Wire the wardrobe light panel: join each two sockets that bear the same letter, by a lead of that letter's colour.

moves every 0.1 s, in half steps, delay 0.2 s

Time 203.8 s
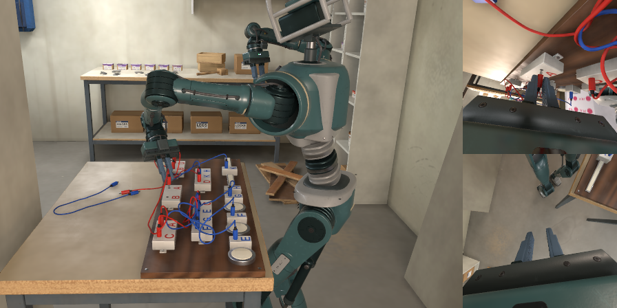C518 R530571703517596478421500439026e594537718 L453628561533573440588500548011e455550533

L500510500
L500512500
L500514500
L500516500
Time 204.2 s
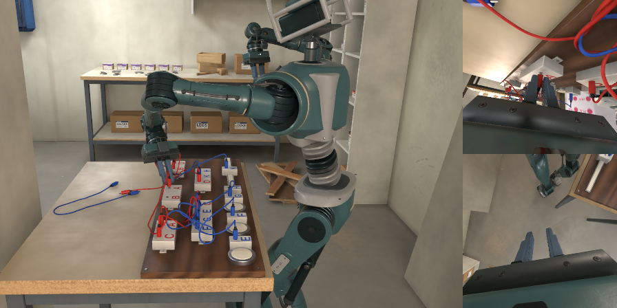C518 R531571703517596478421500439026e594537718 L453629562533572439588500548011e454551533

L499518498
L499520498
L500518500
hold
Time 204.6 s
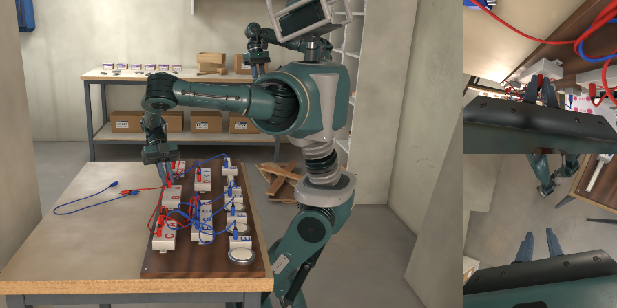C518 R531571704517596478421500439026e594537718 L453630562533572439588500548011e454552534

hold
hold
L500508500503500501500
L501502502500500500515
L501500502
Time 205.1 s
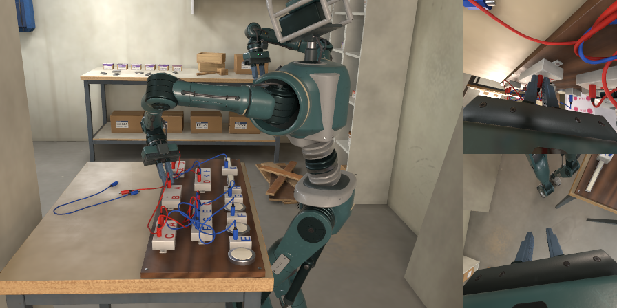C518 R531571703517596478421500439026e594537718 L453631562533572439588500548011e454552534

hold
hold
L498498501
L491494513
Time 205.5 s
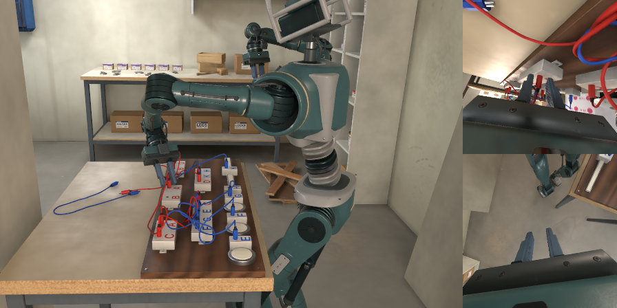C518 R530571704517596478421500439026e594537718 L453631562533571438588500548026e454552535

L483486529
L474472537505496502500
L469460540512490505500
L469454528520480513500
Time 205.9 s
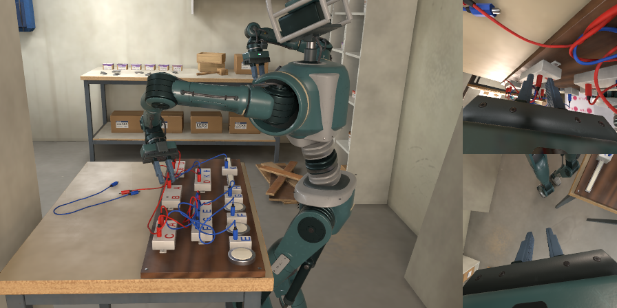C518 R530571703517596478421500439026e594537718 L451628566533572439588500548026e454551538

L473456518528472520500
L477460507529470523500
L478460504530470525494
L474462502529470526500e523476433
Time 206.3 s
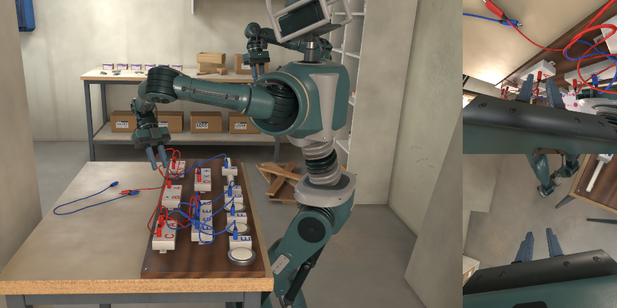C518 R530571703517596478421500439026e594537718 L444618572533585458578500562026e456545529

L470464499525470528500e526478436
L468468498523468529500e526486440
L465474497521470530500
L461480497520470532500
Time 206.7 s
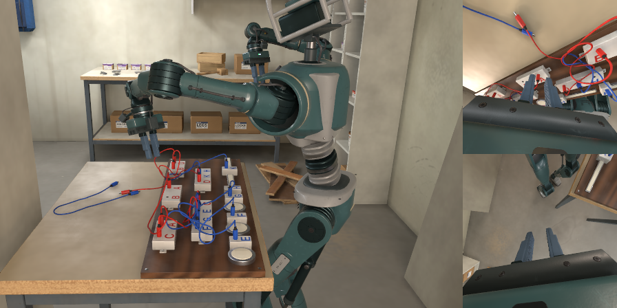C518 R530571703517596478421500439026e594537718 L438610572520597484562500579020e462541514

L458486496519470533500
L458492496517470534500
L458498496515470535500
L458504496513470536500
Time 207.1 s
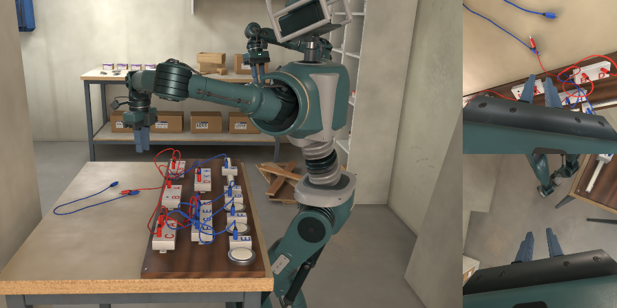C518 R530571703517596478421500439026e594537718 L429606571497600501542500591020e467542504

L461512497510470538500
L467522496507468537500
L473528495504468536500
L482534495503470537500e491524504
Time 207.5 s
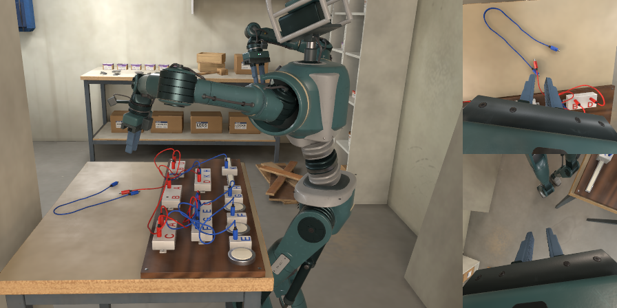C518 R530571703517596478421500439026e594537718 L420608570468595506519500598020e469544500

L487536497502470539500e485524514
L492540497499468538500
L495544498498470537500
L497548499499476530500
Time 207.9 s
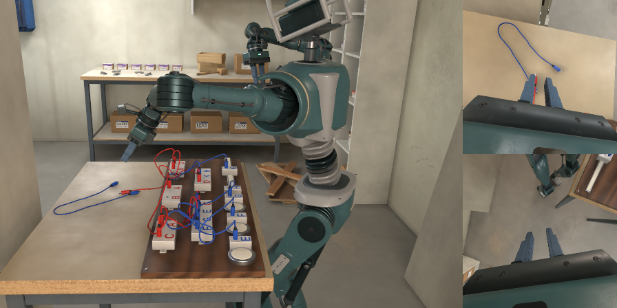C518 R530571703517596478421500439026e594537718 L417616569442582497495501600020e465548503

L499548498499484521500
L499542498498492510500
L500532500
L500518500
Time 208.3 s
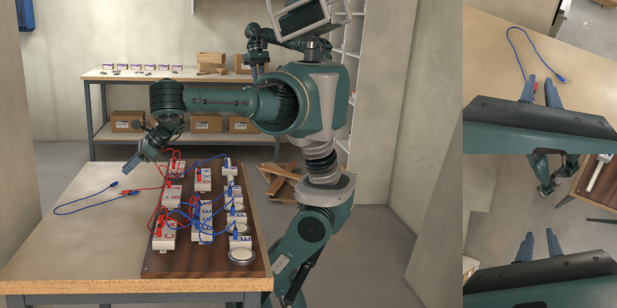C518 R530571703517596478421500439026e594537718 L416627569429568485480500598020e460554511

hold
hold
hold
L498512501501504493500
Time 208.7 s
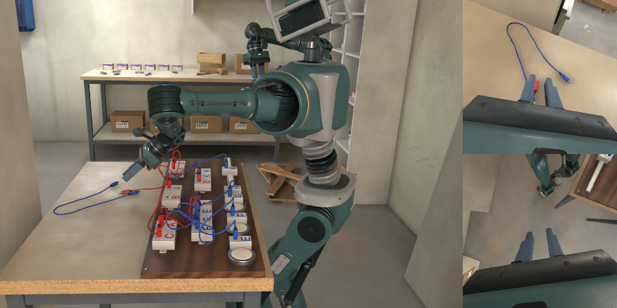C518 R530571703517596478421500439026e594537718 L416629569429568485479500598020e460555512

L497526499503510487500
L499534498502508490500e505520484
L502536499
L500532500
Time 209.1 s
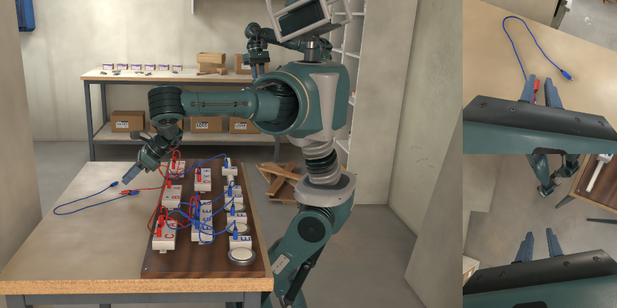C518 R530571703517596478421500439026e594537718 L416634569433573489484500599020e461557510

L500526500
L501520502
L500514500500500500487
hold
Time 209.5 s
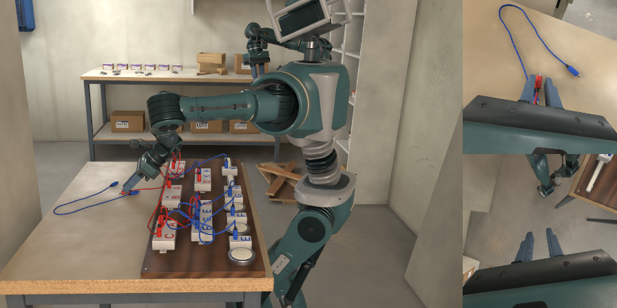C518 R530571703517596478421500439026e594537718 L416640569433573489484500599020e460561512

L500502500
hold
L500498500
L500484500
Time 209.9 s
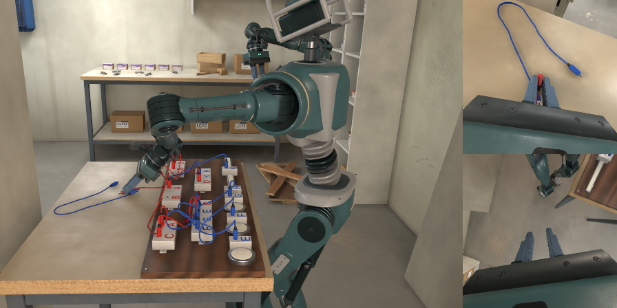C518 R530571703517596478421500439026e594537718 L416641569433573489484501599011e460561512

L500466500501500497500
L499450498503498487500
L497442495504498476500
L496440491505498464500e516462474
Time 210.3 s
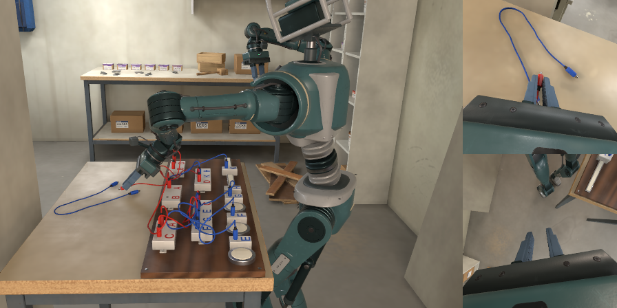C518 R530571703517596478421500439026e594537718 L416634569436576489484500599011e461558509

L498444487507498456500e516462479
L504454480509498451500
L509464473510498448500
L515476468510498448500
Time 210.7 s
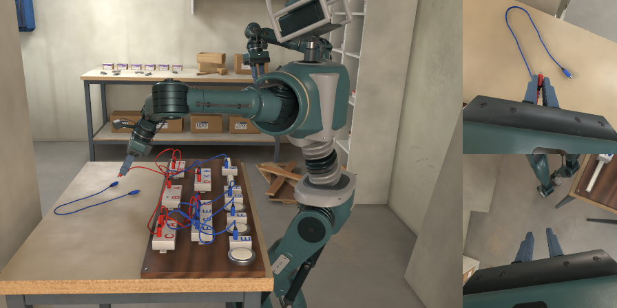C518 R530571704517596478421500439026e594537718 L416622566463593493482500598011e465551503

L522486467511496450500
L530496465509498451500
L536500464508498449500
L540502464510498448500
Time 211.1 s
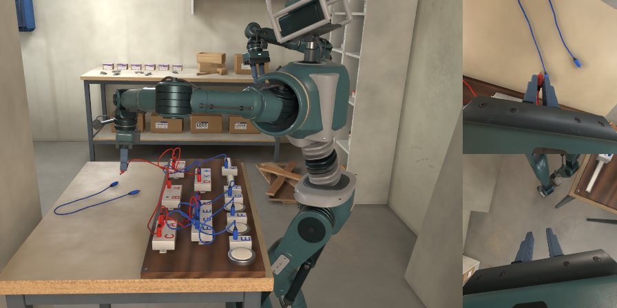C518 R530571703517596478421500439026e594537718 L420618558501600500480500598011e466551501

L545504464511498450500
L550506466511498450500
L555508466512498452500
L567514465508498458500
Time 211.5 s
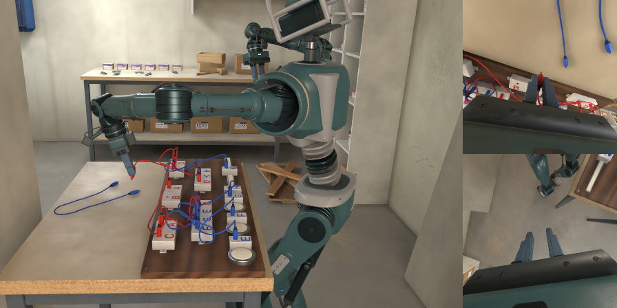C518 R530571703517596478421500439026e594537718 L430619551539592509478500598011e467555500

L580518467506498468500
L577518480505500482500
L564518490501500493500e529500468
L547516499
